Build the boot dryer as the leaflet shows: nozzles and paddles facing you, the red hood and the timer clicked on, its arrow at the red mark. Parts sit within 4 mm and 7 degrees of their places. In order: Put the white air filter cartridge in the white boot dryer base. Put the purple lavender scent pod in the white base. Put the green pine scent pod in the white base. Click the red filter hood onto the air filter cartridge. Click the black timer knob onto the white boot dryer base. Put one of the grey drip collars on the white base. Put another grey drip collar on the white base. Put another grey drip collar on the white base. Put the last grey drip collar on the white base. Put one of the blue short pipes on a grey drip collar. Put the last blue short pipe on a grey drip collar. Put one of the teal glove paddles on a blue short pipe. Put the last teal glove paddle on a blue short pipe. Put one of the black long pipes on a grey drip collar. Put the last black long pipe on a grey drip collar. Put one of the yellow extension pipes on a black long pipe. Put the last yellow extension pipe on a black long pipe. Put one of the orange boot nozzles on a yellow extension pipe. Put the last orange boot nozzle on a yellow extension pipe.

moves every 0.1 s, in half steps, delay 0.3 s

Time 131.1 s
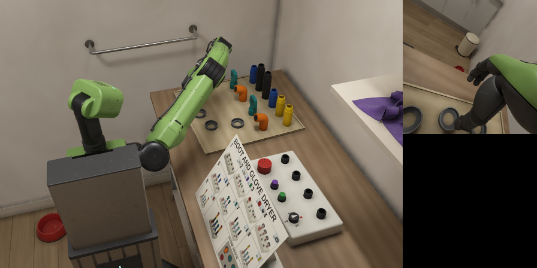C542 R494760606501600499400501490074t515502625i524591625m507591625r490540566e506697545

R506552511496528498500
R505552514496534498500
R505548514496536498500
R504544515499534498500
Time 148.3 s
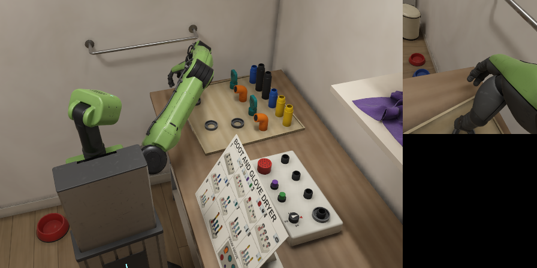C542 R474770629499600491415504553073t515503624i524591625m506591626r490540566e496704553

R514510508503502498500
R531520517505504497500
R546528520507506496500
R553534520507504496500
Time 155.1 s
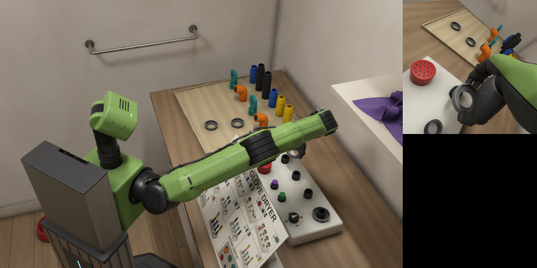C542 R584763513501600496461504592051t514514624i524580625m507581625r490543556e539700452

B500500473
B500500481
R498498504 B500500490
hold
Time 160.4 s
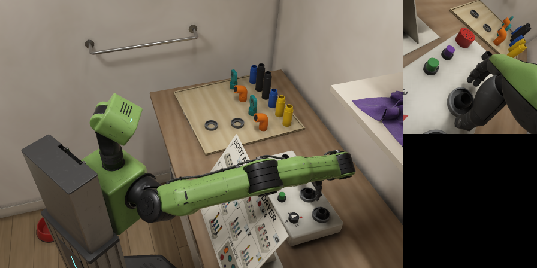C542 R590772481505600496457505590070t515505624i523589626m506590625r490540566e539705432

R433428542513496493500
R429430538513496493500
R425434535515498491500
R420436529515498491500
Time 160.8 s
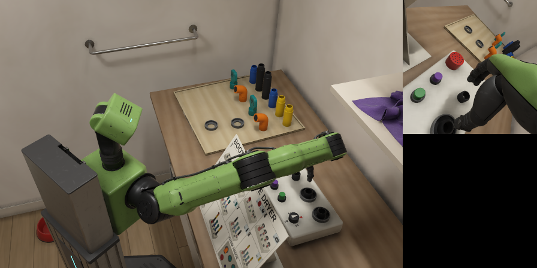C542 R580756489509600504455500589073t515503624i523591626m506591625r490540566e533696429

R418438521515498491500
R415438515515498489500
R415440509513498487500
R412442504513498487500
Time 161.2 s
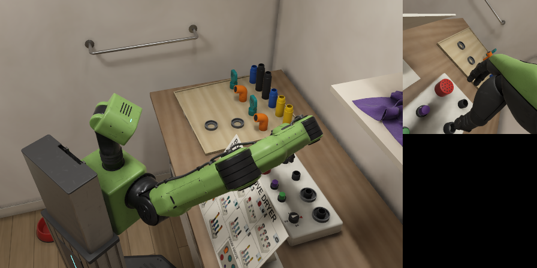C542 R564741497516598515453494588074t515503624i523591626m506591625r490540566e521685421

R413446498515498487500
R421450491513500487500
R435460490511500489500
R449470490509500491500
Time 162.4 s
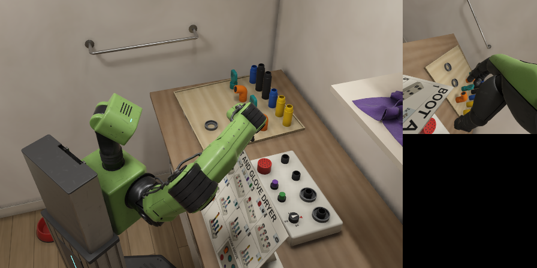C542 R532719497534588532450488586074t515503624i523591626m506591625r490540566e494677400

B500500532
B500500541
B500500549
B500500556
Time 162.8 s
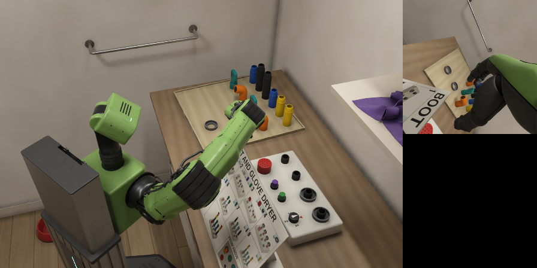C542 R530719502532588534446488583074t515503624i523591626m506591625r490540566e496678403

B500500562
B500500568
R498502502 B500500572
B500500576
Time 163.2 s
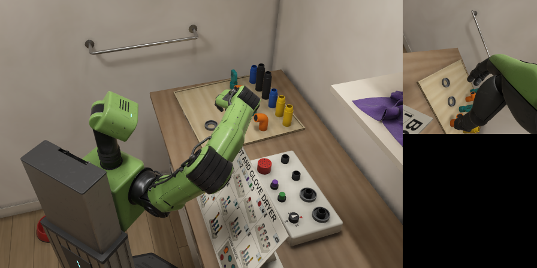C542 R522719519526588538434488574074t515503624i523591626m506591625r490540566e503678414

B500500578
B500500580
B500500581
B500500580
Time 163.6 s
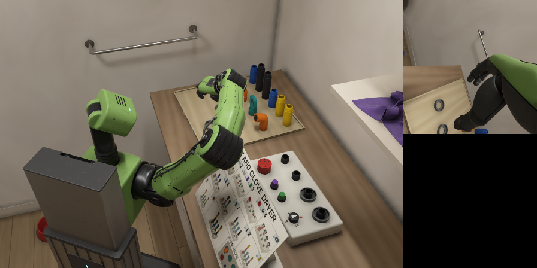C542 R506720540517588543419488558074t515503624i523591626m506591625r490540566e511678433

B500500578
B500500575
B500500571
R500498500 B500500565
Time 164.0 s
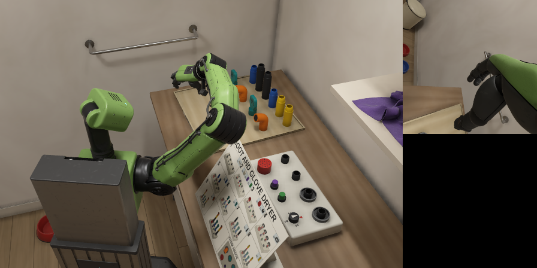C542 R484720558506588546408488536074t515503624i523591626m506591625r490540566e515677455

B500500559
B500500553
B500500546
B500500538
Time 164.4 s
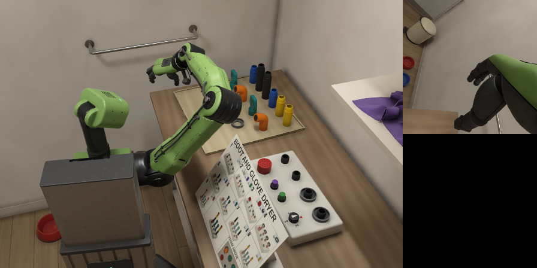C542 R462719568496588546402488516074t515503624i523591626m506591625r490540566e513677475

B500500529
B500500519
B500500510
B502500503
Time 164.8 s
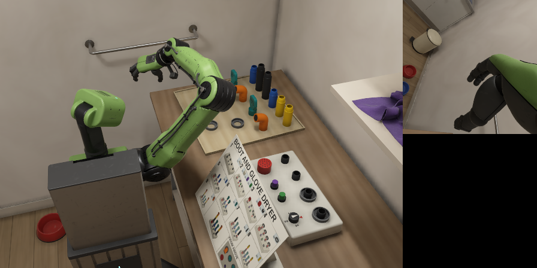C542 R447719573490588546401488503074t515503624i523591626m506591625r490540566e510677488

B509500500
B519500499
B529500499
B538500500
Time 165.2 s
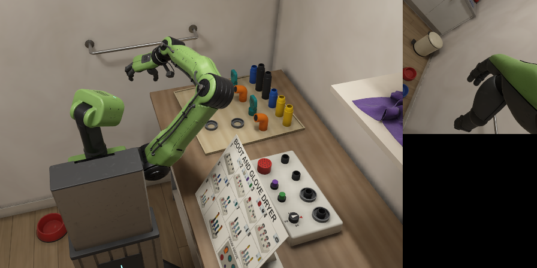C542 R443719574489588545401488500074t515503624i523591626m506591625r490540566e508677492

R500500503 B546500500
B553500500
B558500500
B563500500
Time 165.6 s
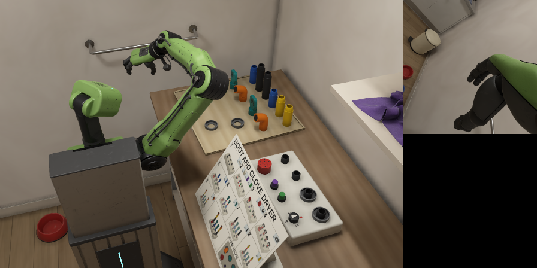C542 R440719587489588546401488500074t515503624i523591626m506591625r490540566e505678503

B566500500
B567500500
B567500500
B566500500
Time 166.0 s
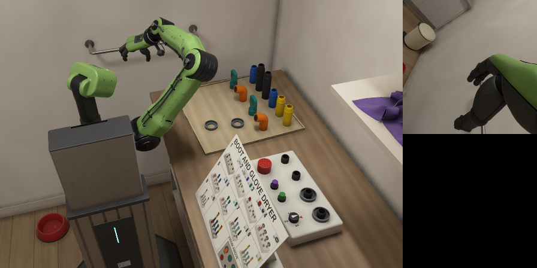C542 R432719612489588545401488500074t515503624i523591626m506591625r490540566e498678527

B563500500
B558500500
B553500500
B546500500
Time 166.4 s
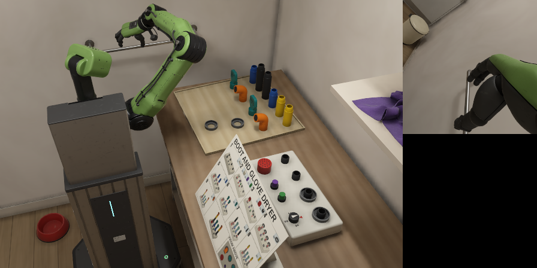C542 R423719641489588545401488500074t515503624i523591626m506591625r490540566e489678556

B538500500
B529500500
B520500500
B510500500
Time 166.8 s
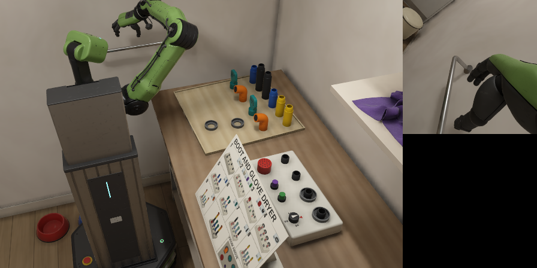C542 R417719662489589545401488500074t515503624i523591626m506591625r490540566e482678578

B502500496
B499500486
B500500471
B500500456
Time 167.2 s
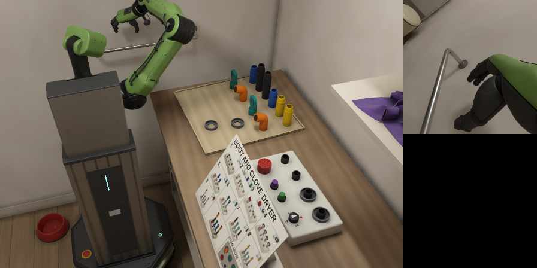C542 R415719669489589545401488500074t515503624i523591626m506591625r490540566e480678587

B500500444
B500500436
B500500431
B500500428
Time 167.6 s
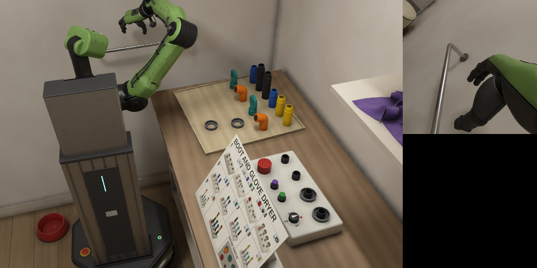C542 R426719666494589546401488510074t515503624i523591626m506591625r490540566e482677580

B500500428
B500500432
B500500439
B500500449
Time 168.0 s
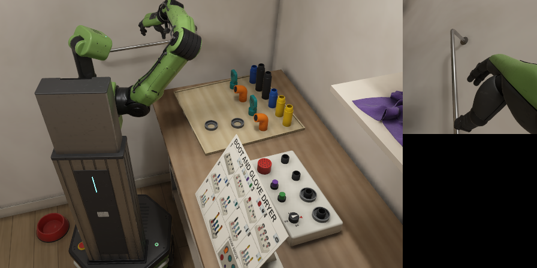C542 R449719656504588546406488531074t515503624i523591626m506591625r490540566e486678561

B500500460
B500500473
B500500488
hold
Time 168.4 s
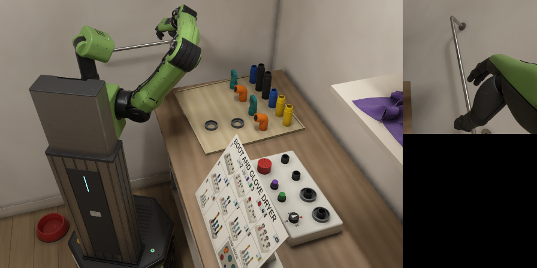C542 R466719645512588545412488547074t515503624i523591626m506591625r490540566e485678544

B500500500
B500500497
B500500495
B500500493
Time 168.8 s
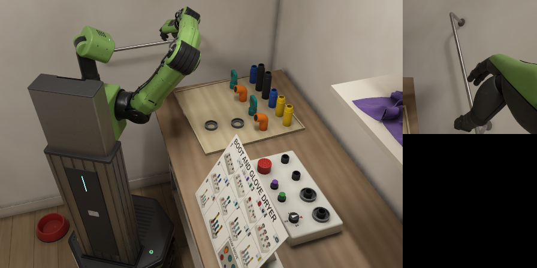C542 R470719642513588545414488550074t515503624i523591626m506591625r490540566e485678539

B500500492
B500500490
B500500489
B500500488
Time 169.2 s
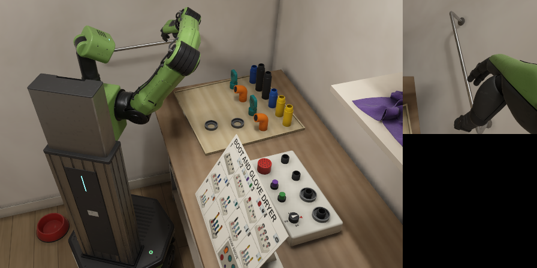C542 R471719641514588544415488551074t515503624i523591626m506591625r490540566e484678538

B500500488
B500500486
B500500485
B500500484
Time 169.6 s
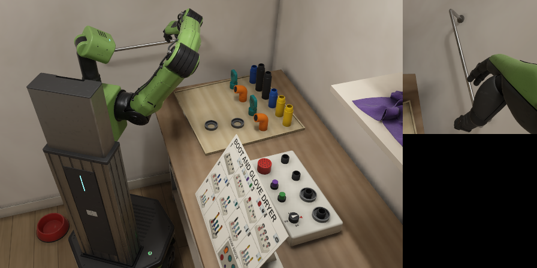C542 R474719638515588544417488554074t515503624i523591626m506591625r490540566e484678535

B500500484
B500500484
B500500483
B500500483
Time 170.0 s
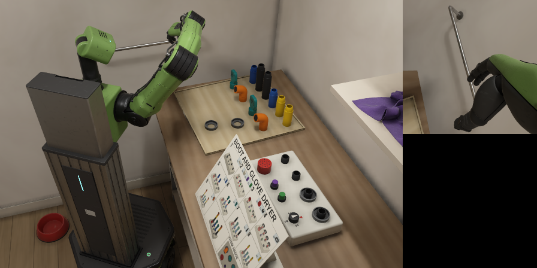C542 R478719634517588543419488558074t515503624i523591626m506591625r490540566e483678531

B500500483
B500500483
B500500482
B500500482
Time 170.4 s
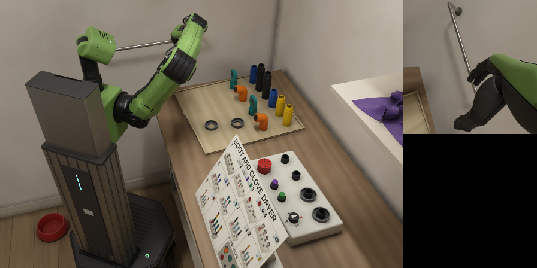C542 R482719630520588542422488562074t515503624i523591626m506591625r490540566e481678526

B500500483
B500500484
B500500485
B500500485
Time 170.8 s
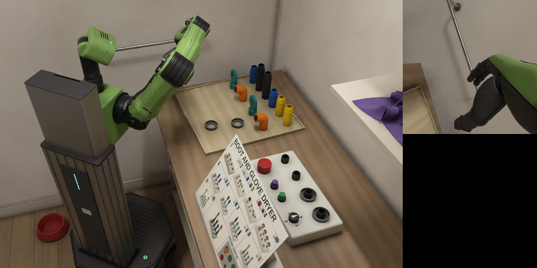C542 R486719625522588541426488566074t515503624i523591626m506591625r490540566e480678522

B500500486
B500500487
B500500489
B500500490
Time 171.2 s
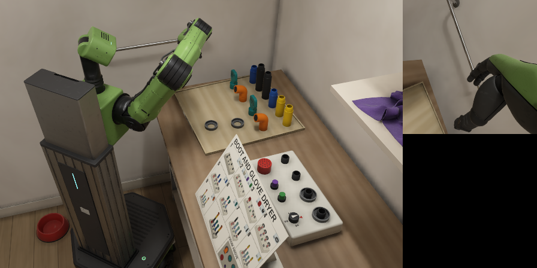C542 R489719621524588540429488569074t515503624i523591626m506591625r490540566e478678517

B500500491
B500500492
B500500493
B500500494
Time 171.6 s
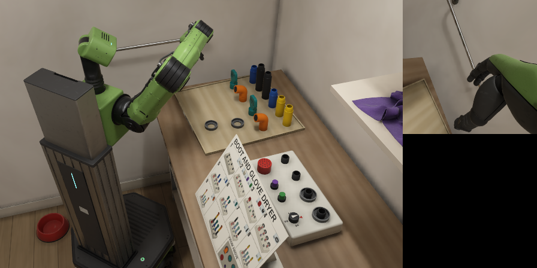C542 R491719617525588539431488572074t515503624i523591626m506591625r490540566e477678514

B500500496
hold
hold
hold
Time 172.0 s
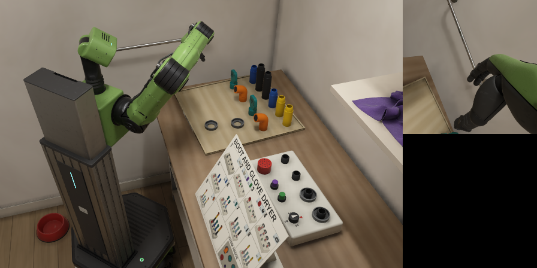C542 R492719615526588539433488573074t515503624i523591626m506591625r490540566e476678513

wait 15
E502500
E513502
E534507
E561513
E588519
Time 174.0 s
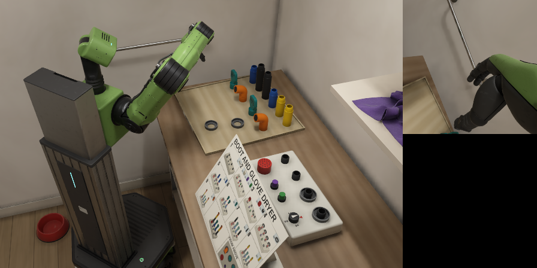C542 R492719615526588539433488573074t515503624i523591626m506591625r490540566e476678512

E612524
E633528
E651532
E664535
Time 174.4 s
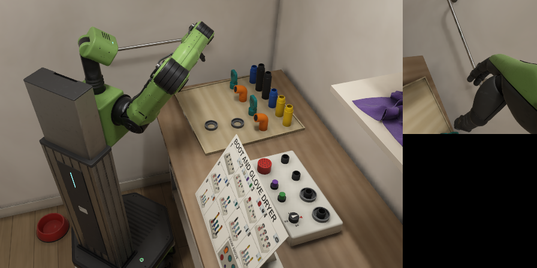C542 R492719615526588539433488573074t515503624i523591626m506591625r490540566e476678512

E671536
E673537
E671536
E662535
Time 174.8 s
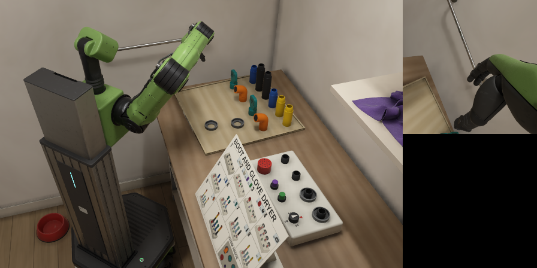C542 R492719615526588539433488573074t515503624i523591626m506591625r490540566e476678512

E649532
E631528
E609523
E583517
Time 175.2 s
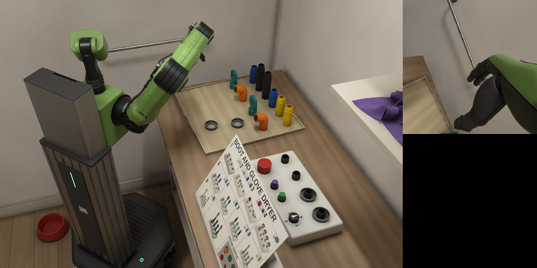C542 R492719615526588539433488573074t515503624i523591626m506591625r490540566e476678512

E555512
hold
hold
hold
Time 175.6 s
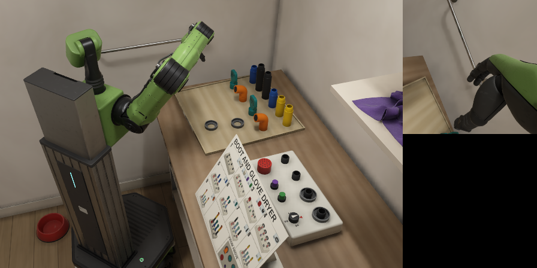C542 R492719615526588539433488573074t515503624i523591626m506591625r490540566e476678512

hold
hold
hold
hold
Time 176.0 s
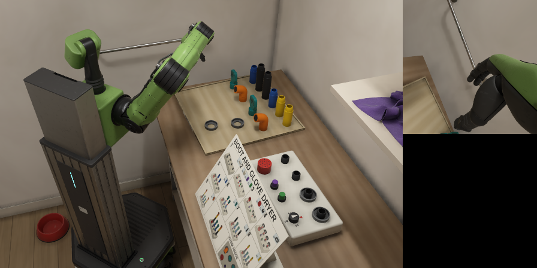C542 R492719615526588539433488573074t515503624i523591626m506591625r490540566e476678512

B496500500
B485500500
B469500500
B457500500
B451500499
B454500499
